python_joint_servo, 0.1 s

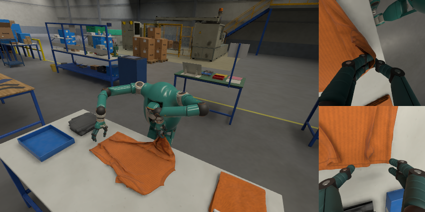R joints 80 61 -69 90 78 -75 47, 567 -246 94, 21 1 -98, 98 1 21, 79, tips 0 -49 145, 12 47 147, -12 47 147. L joints 100 71 -85 124 108 -87 50, 327 209 162, -23 9 -97, -90 36 25, 0, tips 0 6 145, 12 -1 146, -12 -5 148. Torso joints 470. Base. Camera 1189 656 909, -78 -44 -45, -52 86 5
right.servo_j([1.402, 1.062, -1.205, 1.567, 1.366, -1.308, 0.818])
right.gripper.move(0.079)
right.move_thumb(0.000, -0.049, 0.145)
right.move_index(0.012, 0.047, 0.147)
right.move_middle(-0.012, 0.047, 0.147)
left.servo_j([1.741, 1.248, -1.482, 2.165, 1.885, -1.513, 0.866])
left.gripper.move(0.000)
left.move_thumb(0.000, 0.006, 0.145)
left.move_index(0.012, -0.001, 0.146)
left.move_middle(-0.012, -0.005, 0.148)
torso.move(0.470)
base.move(0.000, 0.000, 0.000)

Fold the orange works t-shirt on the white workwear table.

right.gripper.move(0.080)
right.move_index(0.012, 0.048, 0.147)
right.move_middle(-0.012, 0.048, 0.147)
left.servo_j([1.735, 1.209, -1.477, 2.043, 1.880, -1.542, 0.787])
left.move_thumb(0.000, -0.025, 0.124)
left.move_index(0.012, 0.019, 0.133)
left.move_middle(-0.012, 0.024, 0.131)
